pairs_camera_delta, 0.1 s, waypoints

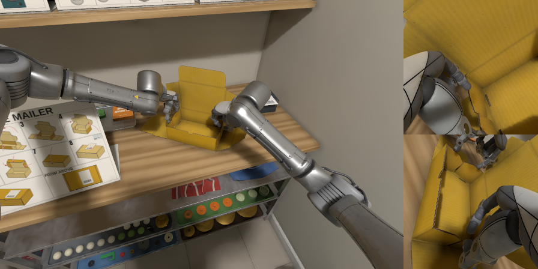R 86 -30 733, 12 59 80, -73 -49 47, 3, tips 18 38 121, 22 65 123, 7 49 69, -11 46 62. L -128 -88 810, 0 72 70, -27 67 -69, 47, tips 12 -7 133, 17 -93 135, 6 -47 81, -11 -43 72. Base. Head 5 44. Camera 586, 0 -72 -70

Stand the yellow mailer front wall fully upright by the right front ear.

R: position x=+25 y=-10 z=-29 rotation rx=-5.6 ry=-1.8 rz=+8.9 grip=+20 thumb thumb_x=-3 thumb_y=-15 thumb_z=+0 index index_x=-4 index_y=+14 index_z=+0 middle middle_x=-1 middle_y=-1 middle_z=+9 ring ring_x=+0 ring_y=-2 ring_z=+9 | L: position x=-2 y=+15 z=+9 rotation rx=-1.6 ry=-0.4 rz=+0.1 grip=-15 thumb thumb_x=+0 thumb_y=-1 thumb_z=+1 index index_x=+1 index_y=+9 index_z=+0 middle middle_x=+0 middle_y=+0 middle_z=+0 ring ring_x=+0 ring_y=+0 ring_z=-1 | base forward=+0 left=-1 turn_left=+0.0 | head pan=+0.2 tilt=-0.3
